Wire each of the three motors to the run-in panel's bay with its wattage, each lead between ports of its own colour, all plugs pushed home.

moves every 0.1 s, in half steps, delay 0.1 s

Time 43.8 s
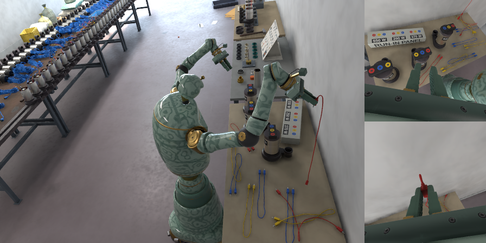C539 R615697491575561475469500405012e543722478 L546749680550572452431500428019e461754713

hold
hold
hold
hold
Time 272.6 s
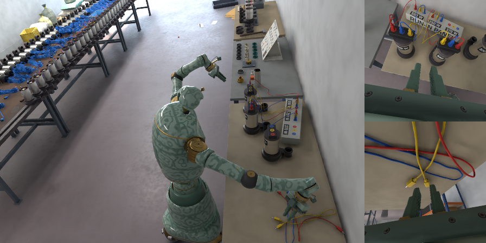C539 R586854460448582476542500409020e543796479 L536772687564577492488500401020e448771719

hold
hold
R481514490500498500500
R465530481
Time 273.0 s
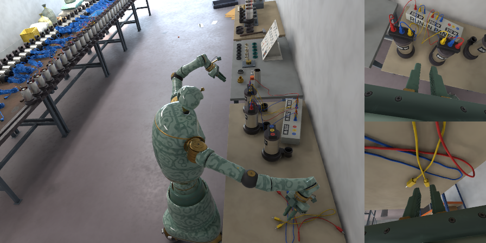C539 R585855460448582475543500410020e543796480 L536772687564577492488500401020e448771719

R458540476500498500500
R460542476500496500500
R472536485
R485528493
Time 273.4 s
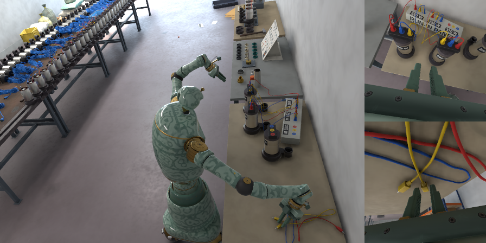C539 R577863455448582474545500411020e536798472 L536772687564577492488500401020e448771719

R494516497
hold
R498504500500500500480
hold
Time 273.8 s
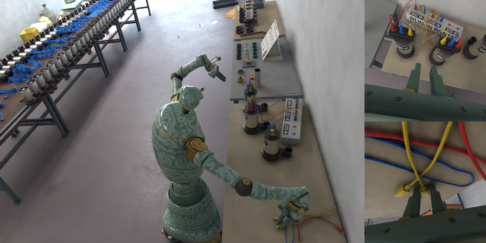C539 R576866454449582474545500411018e535800471 L536772687564577492488500401020e448771719

hold
hold
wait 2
R498482498
R499460504501500496500
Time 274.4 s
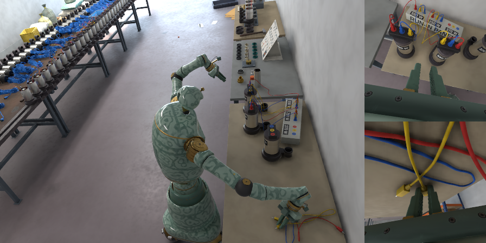C539 R576865455448582474545500411012e535800471 L536772687564577492488500401020e448771719

R500440531504504489500
R503430560509506483500
R508434589513508476500
R510442608516510468500
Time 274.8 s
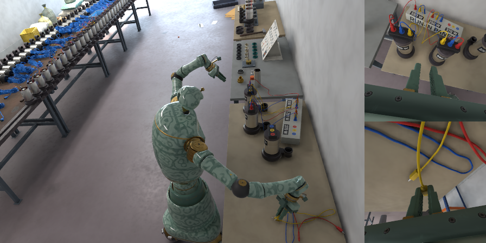C539 R576853463457588479543499410012e530793465 L536772687564577492488500401020e448771719

R511442618517510464500
R510440620517510464500
R511440618517510464500
R511440618517510464500
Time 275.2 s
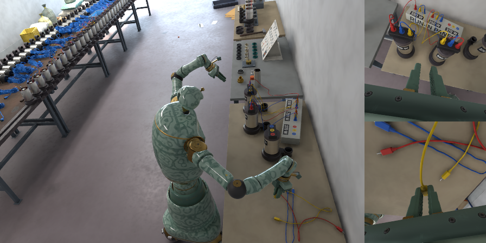C539 R579839491484598492535498406012e525786460 L536772687564577492488500401020e448771719

R511438618515510462500
R511436616515510462500
R511434616513510462500
R511434616513510462500
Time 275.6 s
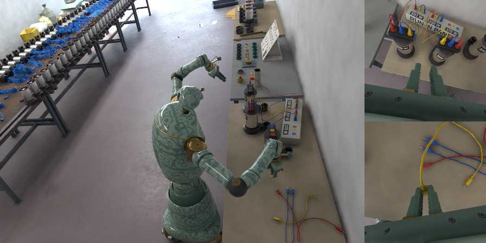C539 R581827513508600501529499404012e526784460 L536772687564577492488500401020e448771719

R511434616511510461500
R511434618512510459500e547482541
R511436616512510459500e553476555
R511436616510510459500
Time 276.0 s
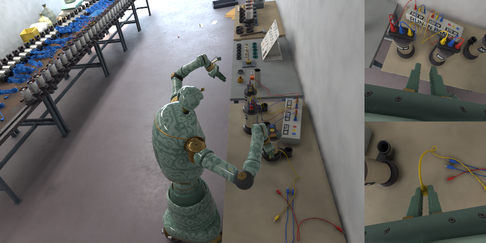C539 R583813538536593507521499402012e535781468 L536772687564577492488500401020e448771719

R513438616508510459500
R515444617508512457500
R516450619506512454500
R517456615506512456500
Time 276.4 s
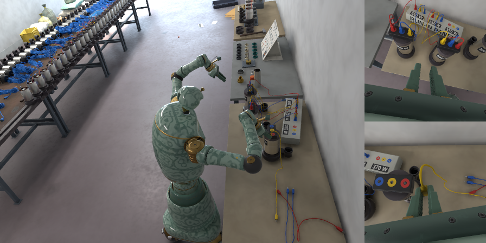C539 R586801563564577507512499401012e548775485 L536772687564577492488500401020e448771719

R528474601505510462500
R539496576504508470500
R541516540501504482500
R536524513
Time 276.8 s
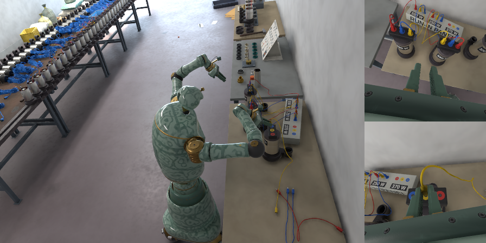C539 R593797583581558504505500400012e556772507 L536772687564577492488500401020e448771719

R523518498
hold
hold
hold
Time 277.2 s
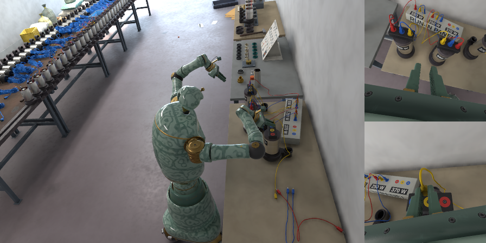C539 R597800583582557504505500400012e556776509 L536772687564577492488500401020e448771719

hold
hold
hold
hold
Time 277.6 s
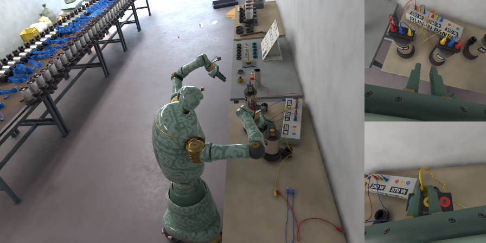C539 R597800583582557504505500400012e556776509 L536772687564577492488500401020e448771719

hold
hold
hold
hold
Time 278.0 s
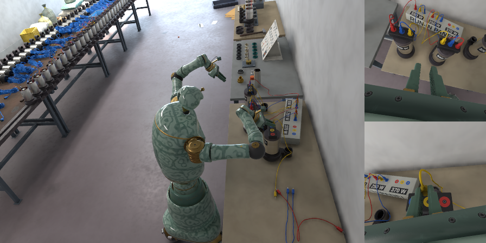C539 R597800583582557504505500400012e556776509 L536772687564577492488500401020e448771719

hold
hold
R490508500499502504500
R482516501497502506500
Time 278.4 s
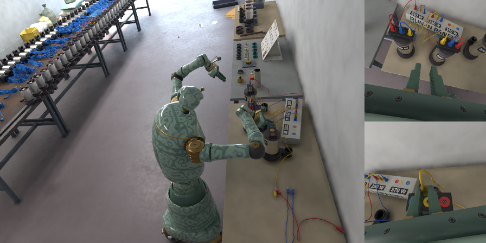C539 R596801583581558503504500400012e556776509 L536772687564577492488500401020e448771719

R486516501497500504500
R494514501
R498514500
R498512500
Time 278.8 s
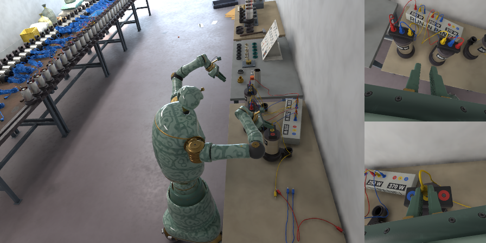C539 R594804583580560502504498400012e557776510 L536772687564577492488500401020e448771719

hold
R498504498
hold
hold
R498510498499500504500
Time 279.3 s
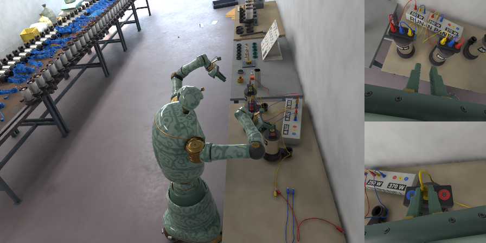C539 R594805583581559503504499400012e557777509 L536772687564577492488500401020e448771719

R500516498
R500520498499500506500
R500520498
R502524498499500506500
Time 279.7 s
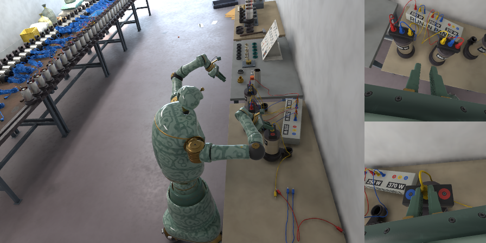C539 R594806583580560503505499400012e557778509 L536772687564577492488500401020e448771719

R502526498499500508500
hold
hold
R500512498499500504500
R498506498500500502500
